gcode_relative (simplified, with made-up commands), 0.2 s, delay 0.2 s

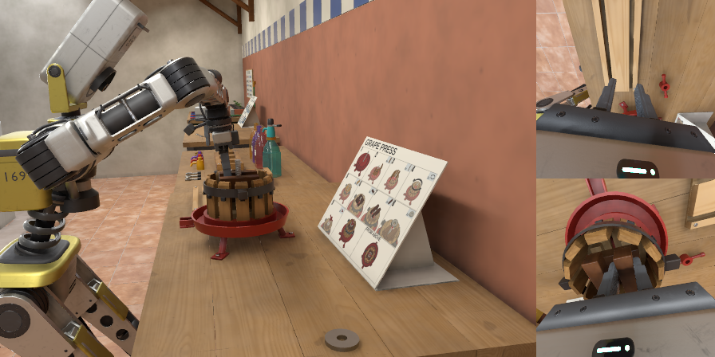R 402 102 187, 10 0 -99, 0 100 0, 27. L 379 421 232, 0 0 -100, 97 -24 0, 33. Base. Camera 344 -1137 445, 13 97 -22, 99 -14 -3

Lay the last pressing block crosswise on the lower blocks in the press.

T1 G91 G1 X-0.1 Y0.0 Z-0.3 A0.0 B0.0 C0.0 S17.3
